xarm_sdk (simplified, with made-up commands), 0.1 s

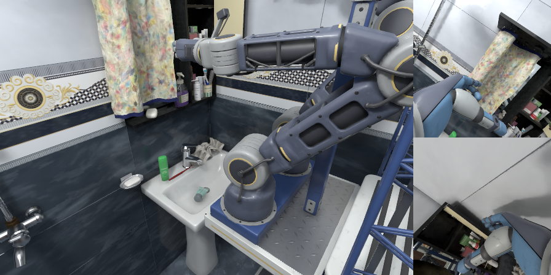R 445 -339 1690, 93 36 -1, 34 -90 -25, 81, tips 13 -10 103, 18 89 104, 3 90 105, -11 90 102. L 465 74 1500, 60 -79 -6, -80 -60 -1, 68, tips 13 10 103, 14 -89 104, 4 -52 92, -11 -52 96. Camera -48 578 1572, 60 -65 -47, -75 -67 -2
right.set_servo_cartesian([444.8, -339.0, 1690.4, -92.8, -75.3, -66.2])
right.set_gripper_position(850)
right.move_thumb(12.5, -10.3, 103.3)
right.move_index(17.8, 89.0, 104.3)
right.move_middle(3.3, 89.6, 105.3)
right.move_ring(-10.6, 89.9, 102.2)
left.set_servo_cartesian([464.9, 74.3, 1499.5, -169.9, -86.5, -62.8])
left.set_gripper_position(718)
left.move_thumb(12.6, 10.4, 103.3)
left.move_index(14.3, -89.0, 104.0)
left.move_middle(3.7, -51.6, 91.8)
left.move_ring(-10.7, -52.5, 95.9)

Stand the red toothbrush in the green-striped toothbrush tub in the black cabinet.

right.set_servo_cartesian([444.7, -339.1, 1690.3, -92.8, -75.3, -66.3])
left.set_gripper_position(638)
left.move_thumb(12.6, 10.3, 103.3)
left.move_index(12.8, -88.9, 104.2)
left.move_middle(4.7, -36.6, 65.8)
left.move_ring(-8.7, -32.5, 58.9)
